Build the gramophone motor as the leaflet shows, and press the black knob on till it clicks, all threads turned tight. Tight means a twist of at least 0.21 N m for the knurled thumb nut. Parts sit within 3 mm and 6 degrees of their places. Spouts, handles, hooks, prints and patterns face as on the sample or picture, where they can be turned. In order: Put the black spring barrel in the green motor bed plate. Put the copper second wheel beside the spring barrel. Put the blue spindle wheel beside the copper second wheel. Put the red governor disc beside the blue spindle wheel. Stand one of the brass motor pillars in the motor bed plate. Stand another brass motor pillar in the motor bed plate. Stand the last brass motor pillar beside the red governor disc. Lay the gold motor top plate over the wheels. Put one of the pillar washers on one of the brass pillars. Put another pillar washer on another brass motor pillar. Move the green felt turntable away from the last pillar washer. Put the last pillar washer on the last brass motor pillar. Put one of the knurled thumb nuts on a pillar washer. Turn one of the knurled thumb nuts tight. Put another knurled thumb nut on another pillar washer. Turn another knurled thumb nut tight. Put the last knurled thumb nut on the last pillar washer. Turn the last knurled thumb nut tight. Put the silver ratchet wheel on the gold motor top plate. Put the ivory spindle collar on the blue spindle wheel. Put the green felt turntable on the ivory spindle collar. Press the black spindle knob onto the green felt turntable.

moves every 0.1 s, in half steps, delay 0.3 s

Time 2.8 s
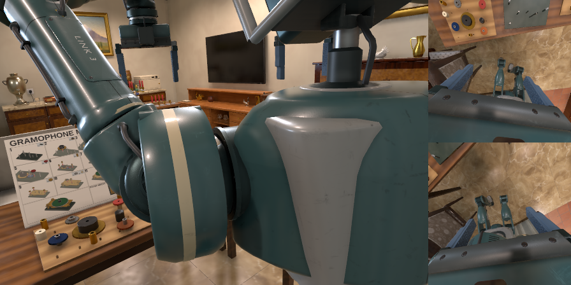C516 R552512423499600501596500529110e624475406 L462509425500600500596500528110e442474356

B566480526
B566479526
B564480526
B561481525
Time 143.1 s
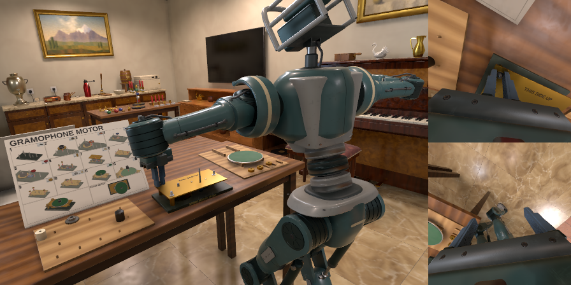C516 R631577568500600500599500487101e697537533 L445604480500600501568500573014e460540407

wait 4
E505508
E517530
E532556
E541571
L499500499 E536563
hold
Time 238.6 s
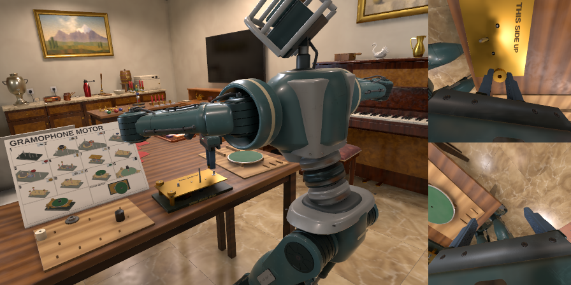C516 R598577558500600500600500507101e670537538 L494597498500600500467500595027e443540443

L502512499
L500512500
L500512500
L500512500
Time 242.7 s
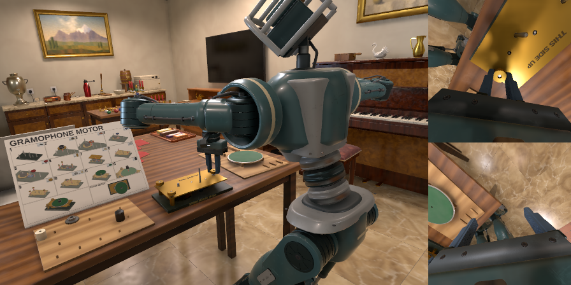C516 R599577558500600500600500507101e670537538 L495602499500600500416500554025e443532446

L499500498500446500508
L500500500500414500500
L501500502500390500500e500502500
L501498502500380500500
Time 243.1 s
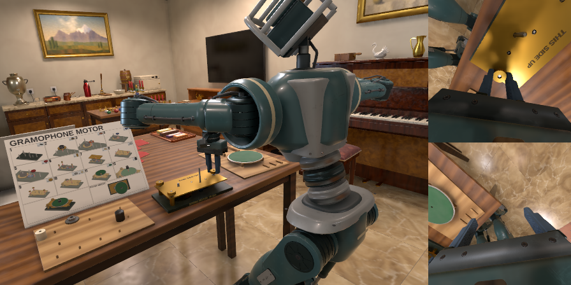C516 R598577558500600500600500507101e670537538 L495602498500600500410500545035e443532445

L500498500500376500500
L500500500500376500500
L500502500500376500500e501504502
L500500500499376498500
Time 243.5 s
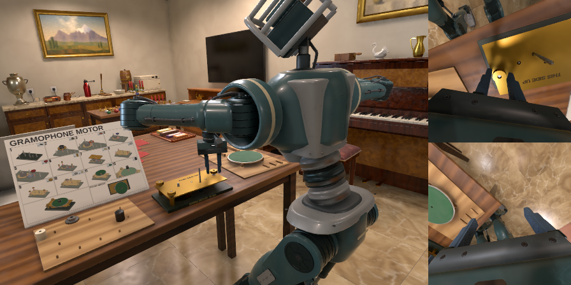C516 R598577558500600500600500507101e670537538 L495602499500600500405500470033e443533445

L500500500499376498500
L500500500498376501500
L500500500498378501500e502504504
L500500500500376500500
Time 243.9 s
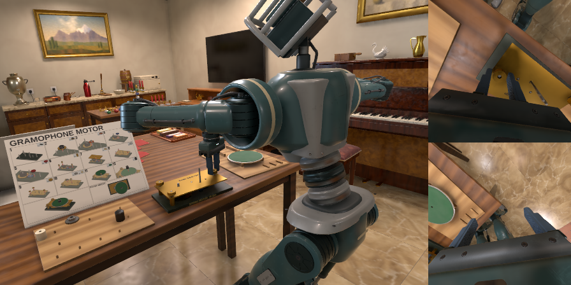C516 R598577558500600500600500507101e670537538 L495602499501600500464500407033e443535445

L500500500500378500500
L500500500500376500500e499506498
L500500500500376500500
L500500500500376500500
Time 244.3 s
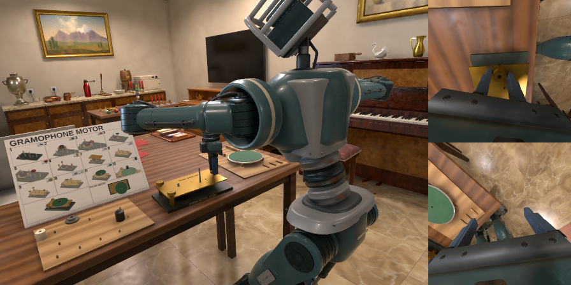C516 R598577558500600500600500507101e670537538 L495602499500600500550500413033e443537445

L499500498499378498500e502506499
L500500500500376500500
L500500500500376500500
L500500500500376500500
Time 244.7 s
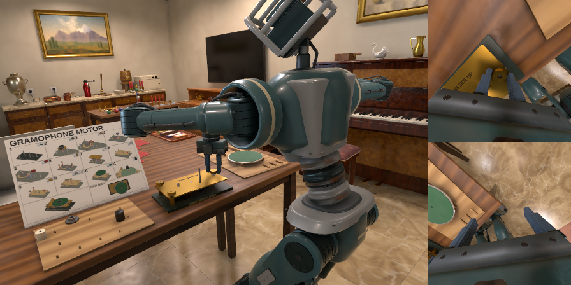C516 R598577558500600500600500507101e670537538 L495602499500600500599500484033e443538444

L500500500500376500500e499508498
L500500500500376500500
L500500500499376498500
L500500500499376498500e502510499
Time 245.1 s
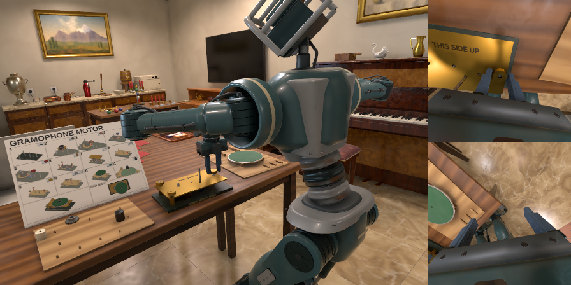C516 R598577558500600500600500507101e670537538 L495602499500600500575500567033e443540444

L500500500500380500500
L502500499500400500500
L500502500500432500489
L500500500500486500500e501496502
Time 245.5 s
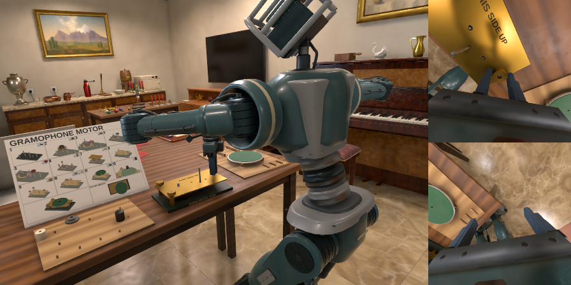C516 R598577558500600500600500507101e669538538 L495602499500600500495500600033e443542444

L500500500500538500500
L500500500500582500500
L500500500500610500500
L500500500500622500494e499488503
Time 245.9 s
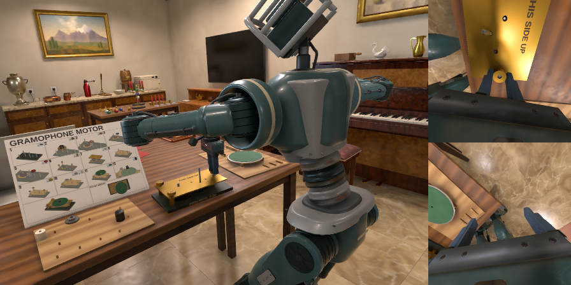C516 R598577559500600500600500507101e670537538 L495602499500600500464500593027e443542444

L500500500500622500500
L500500500500624500500
L500500500500624500500e499484503
L500500500502624499500
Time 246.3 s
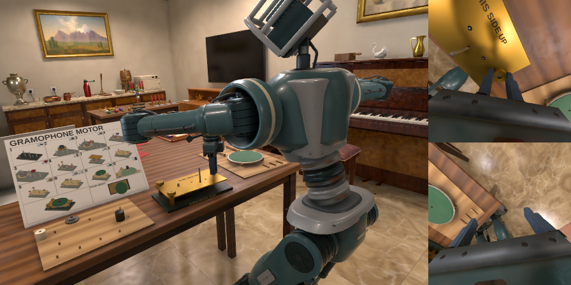C516 R598577558500600500600500507101e670538538 L495602499500600500539500592027e443541444

L500500500502624499500
L499500498500624500500
L499500498500624500500
L499500498500624500500e502490504
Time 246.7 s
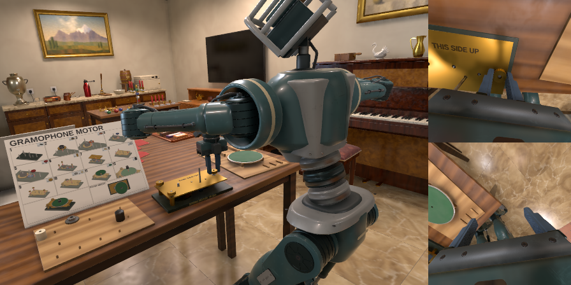C516 R598577558500600500600500507101e670537538 L495602499500600500596500528027e443538444

L499500498500624500500
L499500498500624500500
L499500498500622500500e502490504
L499500498500624500500
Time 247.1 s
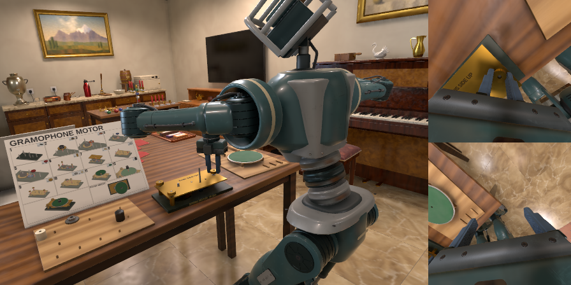C516 R598577558500600500600500507101e670537538 L495602499500600500581500442027e443537445

L500500500500624500500
L500500500500624500500e498490501
L500500500500624500500
L500500500503624501500
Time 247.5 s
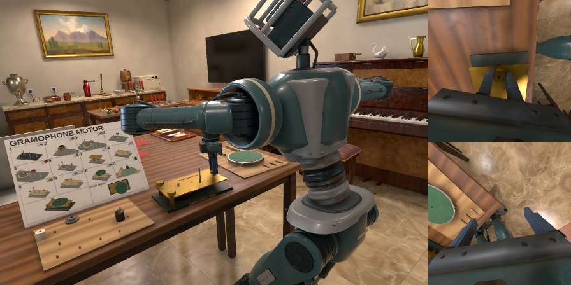C516 R598577558500600500600500507101e670537538 L495602499500600500507500400026e443535445

L500500500502624499500e499488498
L500500500500624500500
L500500500500624500500
L500500500502624499500
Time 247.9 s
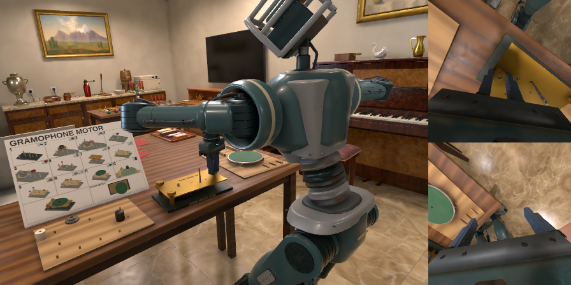C516 R598577558500600500600500507101e669537538 L495602499500600500426500432026e443533445

L500500500502620499500
L500500500500600500500
L500500500500572500500e501492502
L500500500500540500500
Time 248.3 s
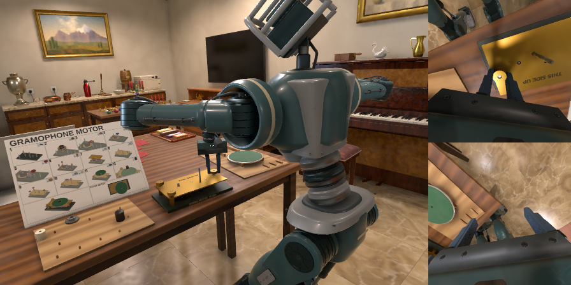C516 R598577558500600500600500507101e670537538 L495602499500600500401500515026e443533446

hold
hold
hold
L500500500500474500510
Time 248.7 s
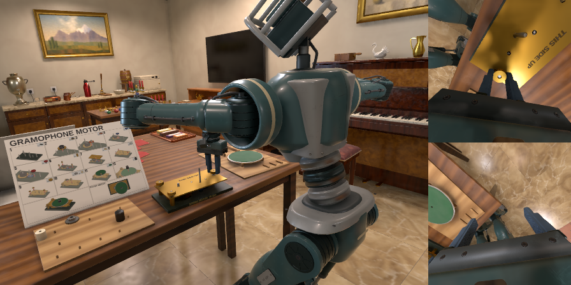C516 R598577558500600500600500507101e670537538 L495602499500600500417500556026e443531446

L500500500500446500507
L500500500500416500500
L500500500500392500500e499502498
L500500500500380500500
